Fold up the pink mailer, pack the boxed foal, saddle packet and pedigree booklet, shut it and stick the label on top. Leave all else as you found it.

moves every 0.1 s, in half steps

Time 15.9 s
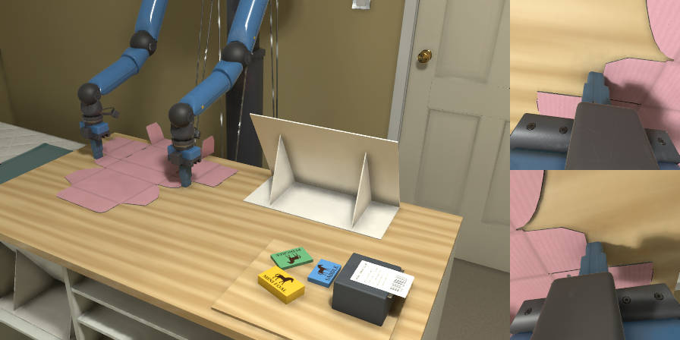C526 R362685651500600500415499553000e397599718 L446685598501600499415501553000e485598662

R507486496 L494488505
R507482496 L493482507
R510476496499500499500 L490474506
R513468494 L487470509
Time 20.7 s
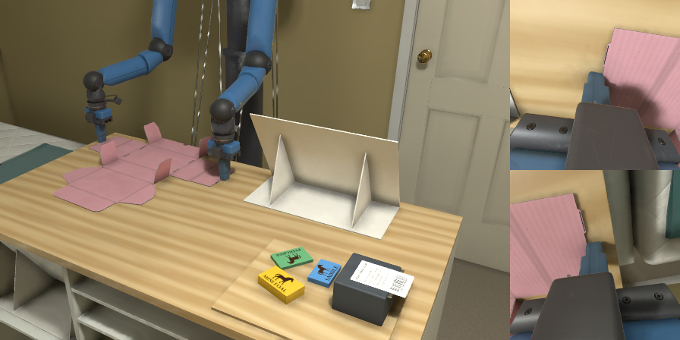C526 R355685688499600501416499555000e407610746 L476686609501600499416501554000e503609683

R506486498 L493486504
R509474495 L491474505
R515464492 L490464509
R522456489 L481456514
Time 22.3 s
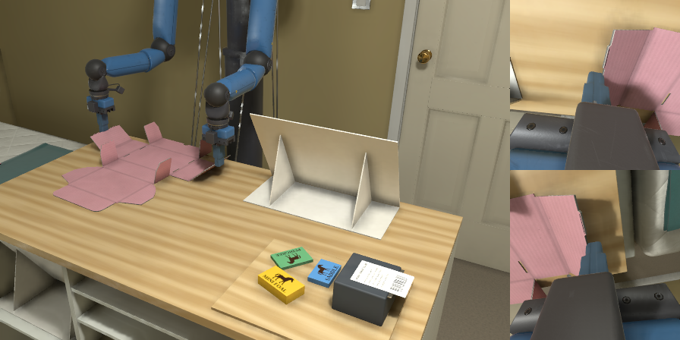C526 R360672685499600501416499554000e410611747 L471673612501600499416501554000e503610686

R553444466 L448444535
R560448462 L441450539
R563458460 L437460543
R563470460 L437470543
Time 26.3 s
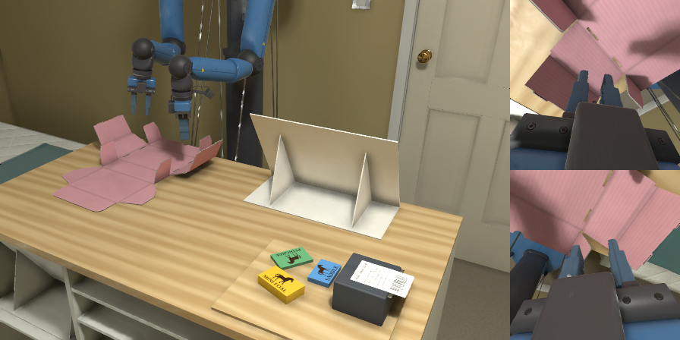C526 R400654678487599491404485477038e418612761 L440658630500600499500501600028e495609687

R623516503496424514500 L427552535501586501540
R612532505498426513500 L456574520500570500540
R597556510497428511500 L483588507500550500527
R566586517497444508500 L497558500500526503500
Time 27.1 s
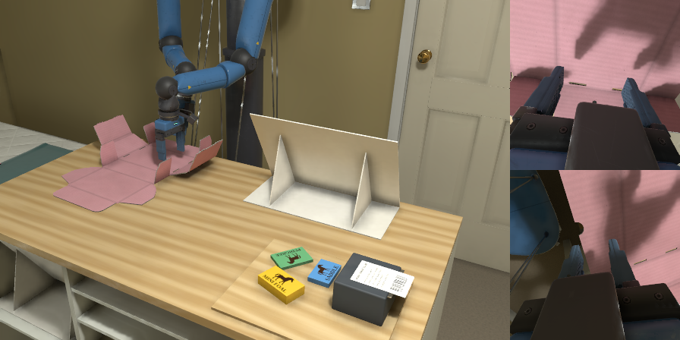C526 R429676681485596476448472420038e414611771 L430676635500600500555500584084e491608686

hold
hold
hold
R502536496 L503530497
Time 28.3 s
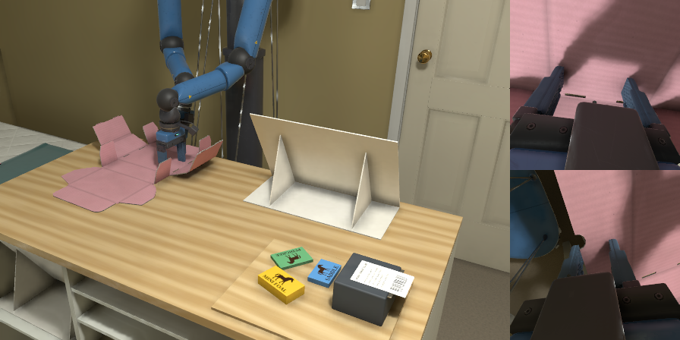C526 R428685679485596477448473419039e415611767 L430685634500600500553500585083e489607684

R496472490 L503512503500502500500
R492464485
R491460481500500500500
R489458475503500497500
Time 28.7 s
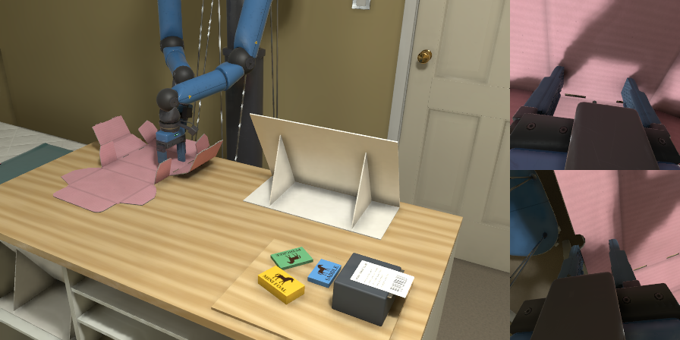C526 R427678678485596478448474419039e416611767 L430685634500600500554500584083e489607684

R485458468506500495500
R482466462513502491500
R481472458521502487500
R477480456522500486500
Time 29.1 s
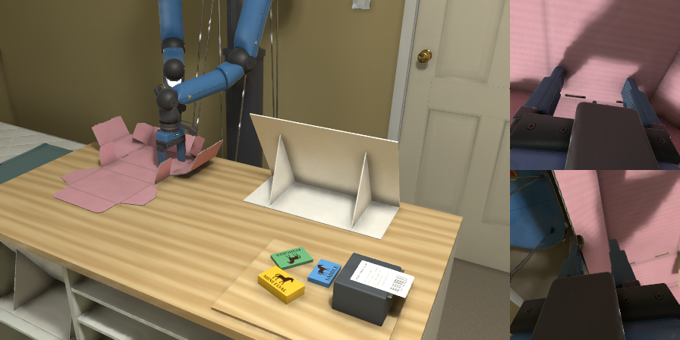C526 R424671672493599489446487417039e418612757 L430685634500600500554500584083e489607684

R478490460521500487485
R487506477513502491500
R496516493
R499514499500500500500
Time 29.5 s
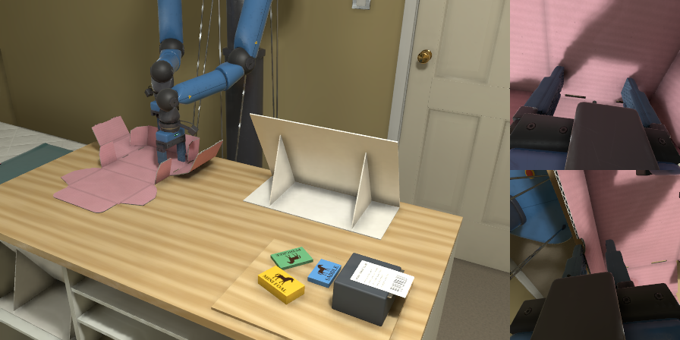C526 R421671667500600500446500416024e418611747 L430685634500600500554500584083e489607684

hold
hold
R499500496500500500476
hold
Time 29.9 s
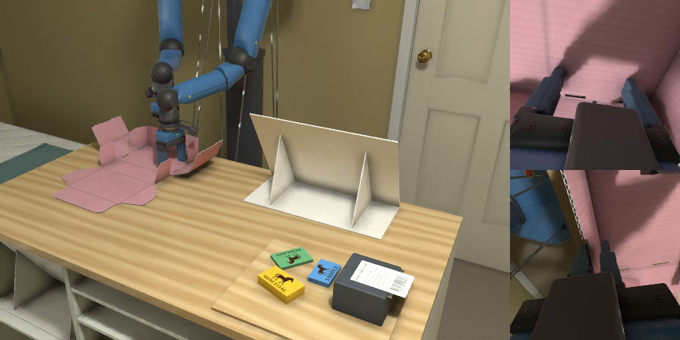C526 R421672668500600500446500416010e418611747 L430685634500600500554500584083e489607684

hold
hold
hold
hold
hold
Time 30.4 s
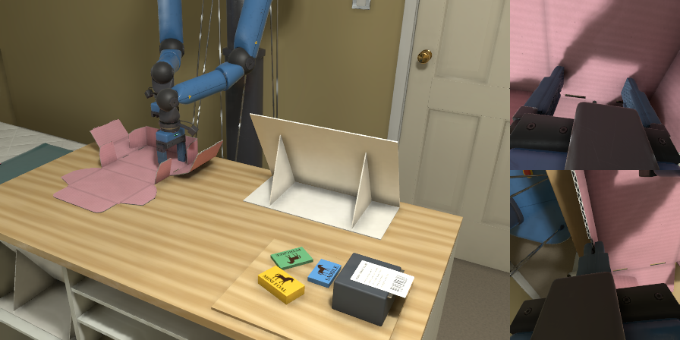C526 R421672667500600499447499415003e418611747 L430685634500600500554500584083e489607684

hold
R499502499
hold
hold
L491486481500500500507
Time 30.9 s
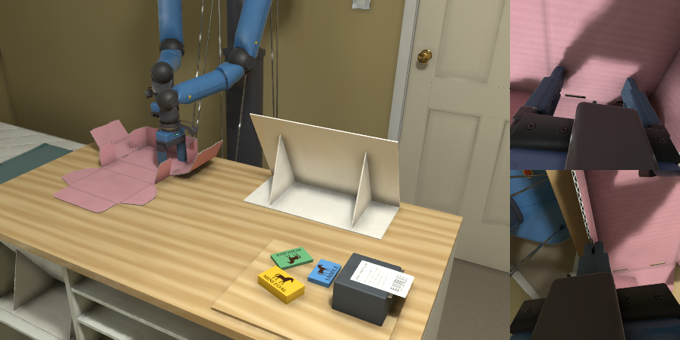C526 R421672667500600499447499415003e418611747 L430685634500600500554500584083e489607684

R499504499 L477464459500498500500
R499510501 L461464438
R499516501 L455480428
R499522501 L449486422500498500500
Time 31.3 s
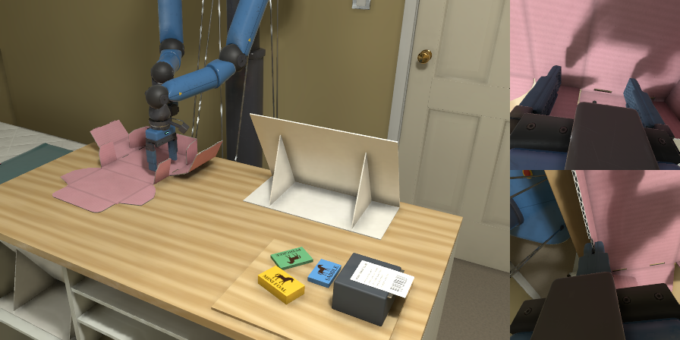C526 R421672667500600499447499415003e418611747 L423679622500600500553500585090e480601674

R499528501 L459488424
R499530501 L518492433
L574500448
L568504480
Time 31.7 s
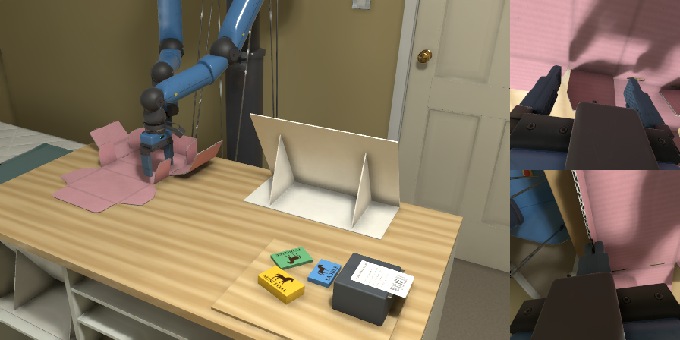C526 R421672667500600499447499415003e418611747 L426677608500600500553500585090e477596665

L532500509
L512494519
L511488522
L514484525
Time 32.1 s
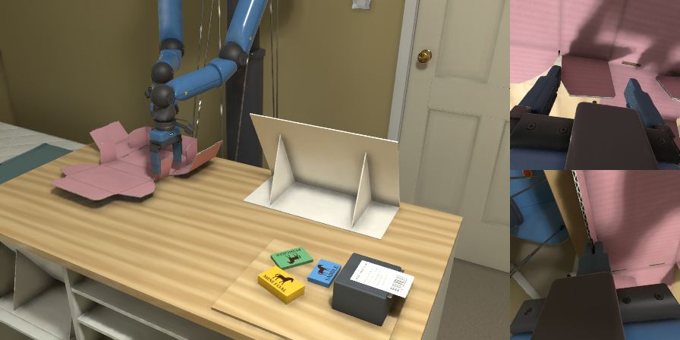C526 R421672667500600499447499415003e418611747 L430674610499600499552502585092e482601670

L519484531
L522488537
L525490540
L526494544
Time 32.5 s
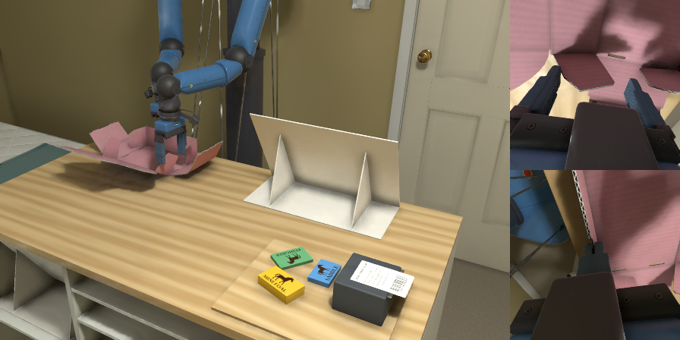C526 R421672667500600499447499415003e418611746 L434668615498600497552503585092e487605676

L527500546
L527506546
L526510544
L523516538
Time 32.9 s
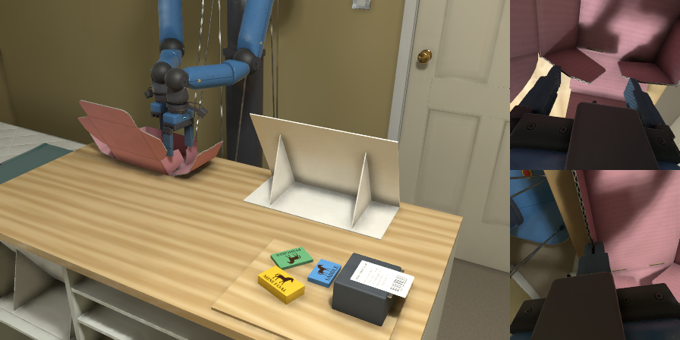C526 R421672667499600499447498415003e418611747 L439666624498600497552504585091e494608684

R500530503 L518520532506500495483
L507524529
R500528503 L496526522
R499516501 L498526518
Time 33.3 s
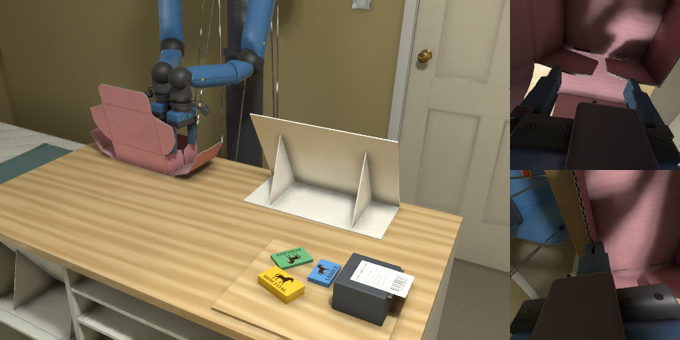C526 R421672667499600498447498415003e418611747 L440667629498600497552504585089e496609688

R499506501504502499534
R500504503 L501522504503500497500
L500520503501500499500
hold
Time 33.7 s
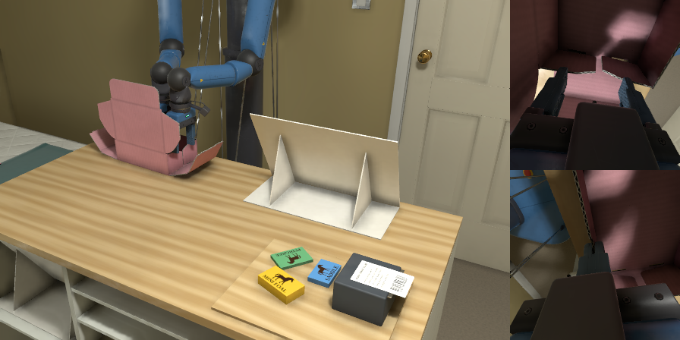C526 R421672667500600499446499416003e418611747 L440667630499600500553501585074e496609688

hold
R499500499
hold
hold
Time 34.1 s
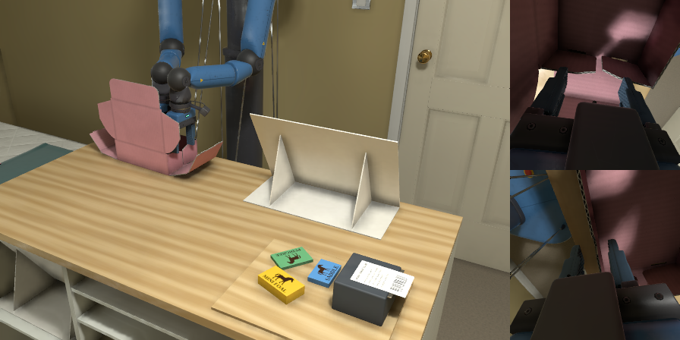C526 R421672667500600500446500416037e418611747 L440667630499600499553501585074e496609688

R493496495500500500504
R467466490
R436440482
R406456479501498499500
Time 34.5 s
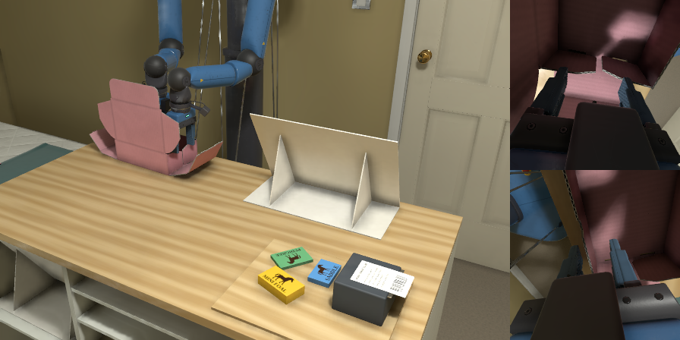C526 R414664666500600499446499416041e417611745 L440667630499600499553501585074e496609688

R384486480
R374500494
R382510511
R409542522
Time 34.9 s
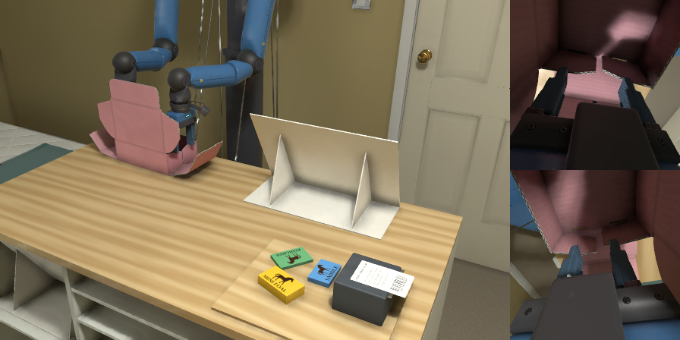C526 R388663665501600500447501415041e412610741 L440667630499600499553501585074e496609688

R448568520500498503500
R506552495
R549522470
R541508474
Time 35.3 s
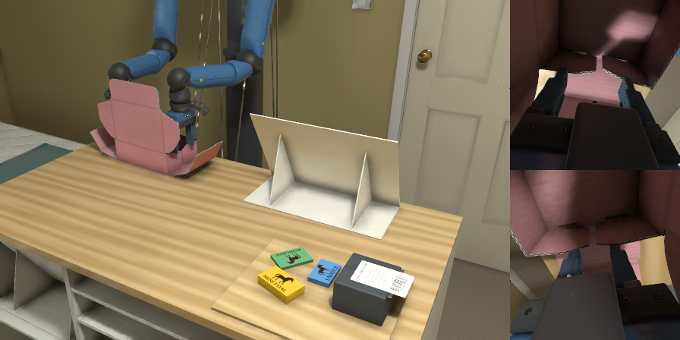C526 R387672665500600500447500415041e412610740 L440667630499600499552501585073e496609688

R510498491500502500460
R481472509502510496500
R460450522502526490500
R446454532502556482500
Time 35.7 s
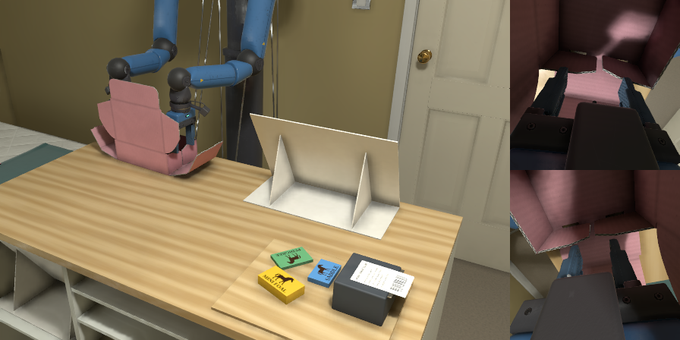C526 R384666667503600500439502421040e411610741 L440667630499600499553502585073e496609688

R438470539509584474500
R434484537510596469500
R431494537509600471500
R430500538509600471500
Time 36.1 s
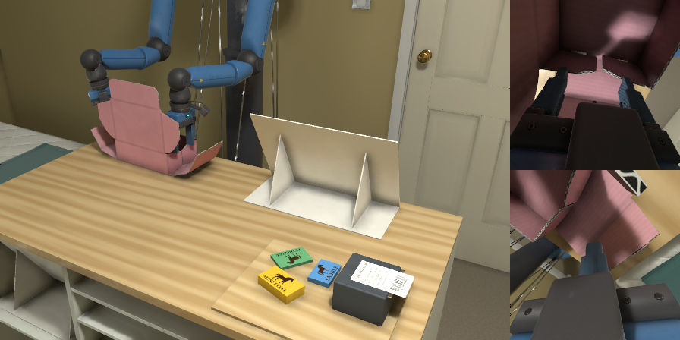C526 R370662676524597495405523479000e405609742 L440667630499600499553501585073e496609688

R431504537509596471500
R445524525507588472500
R462542515507574478500
R481530506505542488500
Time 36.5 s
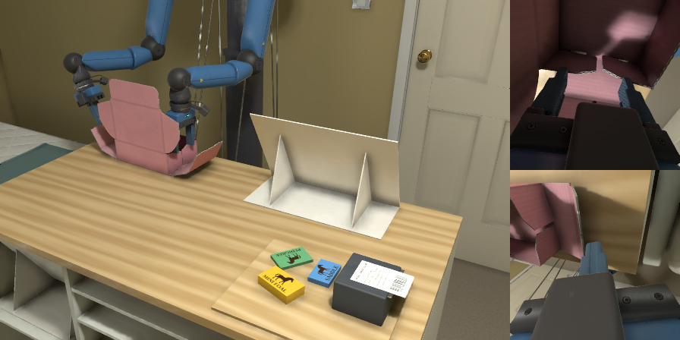C526 R358666683536591479420542543000e400609744 L440667630499600499553502585073e496609688

R494510500
hold
hold
hold
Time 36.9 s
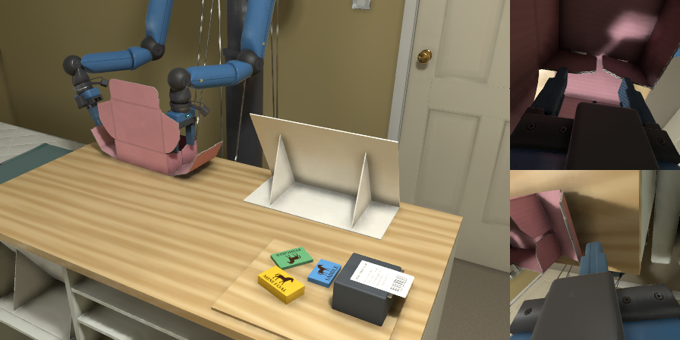C526 R358667683536591478423542547000e400609744 L440667630499600499553502585073e496609688

hold
R499502496
hold
hold
hold
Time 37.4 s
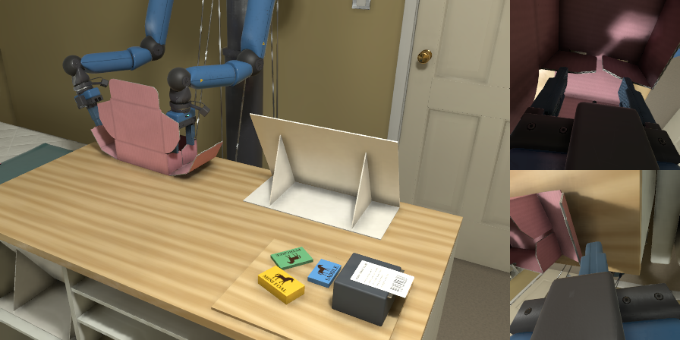C526 R358667683536591478423542547000e400609744 L440667630499600499553502585073e496609688

R522528489500502500500
R542550478499504496516
R551526473485504474500
R551488468470502451538
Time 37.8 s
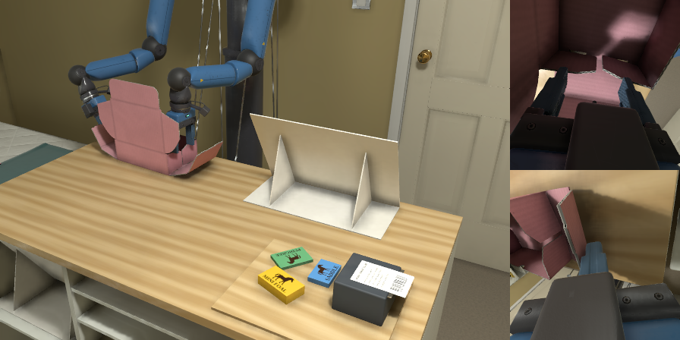C526 R367673678547583470431556545000e401609744 L440667630499600499553501585074e496609688

R552470465469500450500
R555468462474500459540
R565480456482500471540
R571494453490500482535
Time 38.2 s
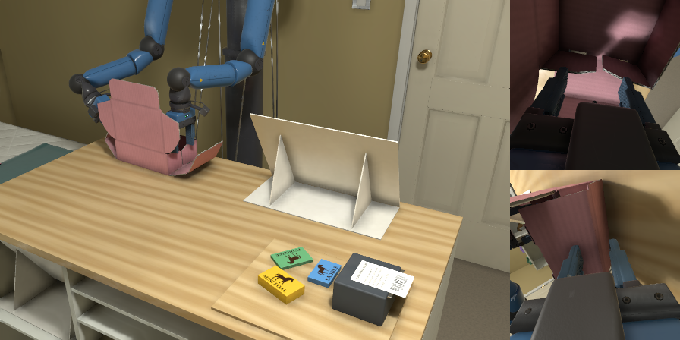C526 R380667670567560457449580532047e399609743 L440667630499600499552501585073e496609688

R568502456498500494500
R560506460506500510507
R546508470521500532500
R530510479531500553494
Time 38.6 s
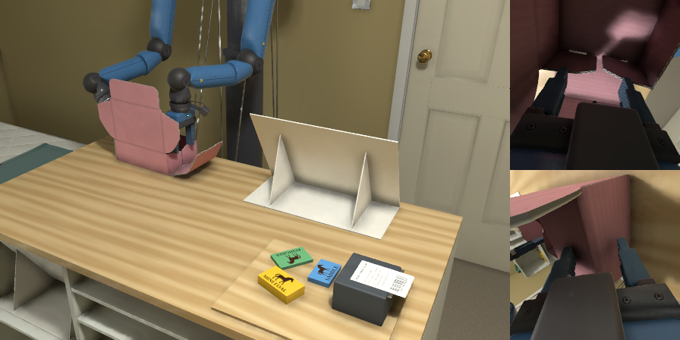C526 R392668662557574464438567540061e406610744 L440667630499600499553502585073e496609688

R512522484530502570500
R498532483521506578484
R484534479502512581500
R474532477484514581479
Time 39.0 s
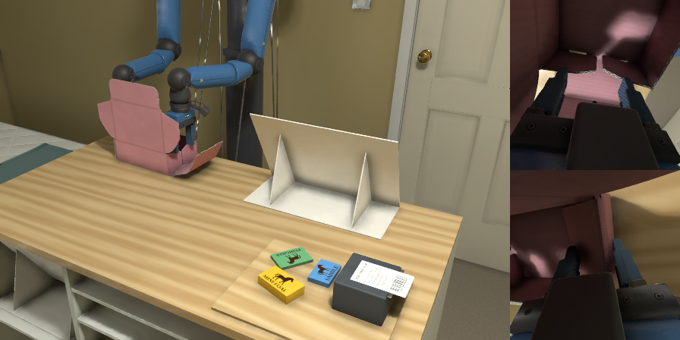C526 R391674659502596471416518551042e414611749 L440667630499600499553502585073e496609688

R472528477471512576500
R474522477468508563495
R478514490482502540500
R480508502499500523476
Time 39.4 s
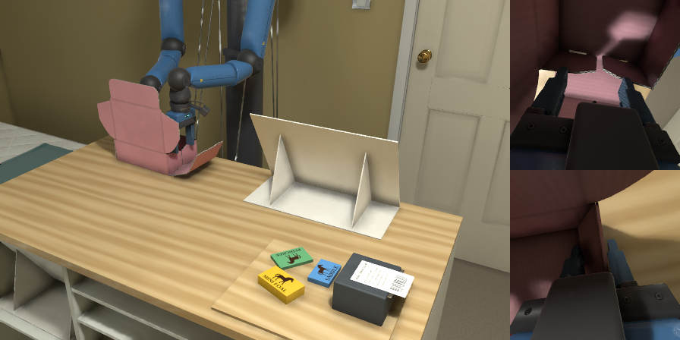C526 R387677656464583457416491553032e418612758 L440667630499600499553502585073e496609688

R484506503
R494506500503502503500
hold
R499506496504502504500 L504520502
